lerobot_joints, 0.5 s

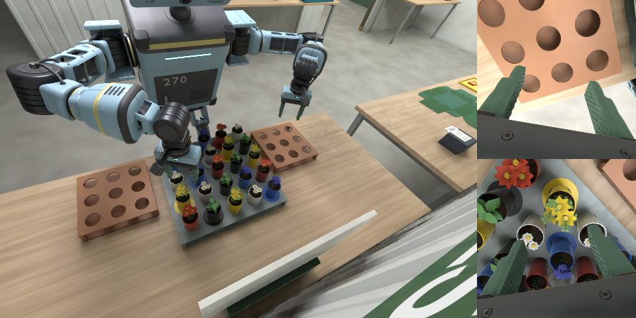R joints 125 31 -101 90 -79 85 -88, 535 -154 170, 0 1 -100, -56 -83 -1, 67. L joints 107 76 -80 125 92 -95 15, 383 355 153, 0 0 -100, -56 -83 0, 67. Torso joints 446. Base. Camera 923 -218 708, -55 35 -76, 44 89 10
{"right_j1.pos": 124.5, "right_j2.pos": 31.3, "right_j3.pos": -101.0, "right_j4.pos": 90.4, "right_j5.pos": -79.2, "right_j6.pos": 85.0, "right_j7.pos": -88.0, "right_grip.pos": 61, "left_j1.pos": 107.3, "left_j2.pos": 75.8, "left_j3.pos": -80.0, "left_j4.pos": 125.3, "left_j5.pos": 92.0, "left_j6.pos": -95.3, "left_j7.pos": 15.2, "left_grip.pos": 61, "t1.pos": 446.2, "forward.pos": 0.0, "left.pos": 0.0, "turn_left.pos": 0.0}

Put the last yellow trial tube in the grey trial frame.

{"right_j1.pos": 127.0, "right_j2.pos": 52.3, "right_j3.pos": -102.8, "right_j4.pos": 108.3, "right_j5.pos": -81.2, "right_j6.pos": 86.0, "right_j7.pos": -91.0, "right_grip.pos": 61, "left_j1.pos": 107.5, "left_j2.pos": 75.8, "left_j3.pos": -79.9, "left_j4.pos": 125.4, "left_j5.pos": 92.1, "left_j6.pos": -95.5, "left_j7.pos": 15.2, "left_grip.pos": 61, "t1.pos": 445.3, "forward.pos": 0.0, "left.pos": 0.0, "turn_left.pos": 0.0}
